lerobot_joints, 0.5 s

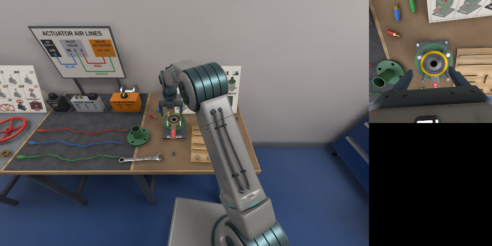R joints -34 44 -4 79 4 57 20, 578 317 144, 0 1 -100, 15 -99 -1, 92. Torso joints 534. Base. Camera 1 161 741, 65 10 -75, 14 -99 0
{"j1.pos": -34.1, "j2.pos": 44.5, "j3.pos": -4.4, "j4.pos": 78.7, "j5.pos": 4.0, "j6.pos": 56.8, "j7.pos": 20.3, "grip.pos": 84, "t1.pos": 533.5, "forward.pos": 0.0, "left.pos": 0.0, "turn_left.pos": 0.0}

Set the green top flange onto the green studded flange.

{"j1.pos": -42.6, "j2.pos": 46.8, "j3.pos": -3.5, "j4.pos": 71.6, "j5.pos": 3.4, "j6.pos": 61.9, "j7.pos": 28.1, "grip.pos": 69, "t1.pos": 533.5, "forward.pos": 0.0, "left.pos": 0.0, "turn_left.pos": 0.0}
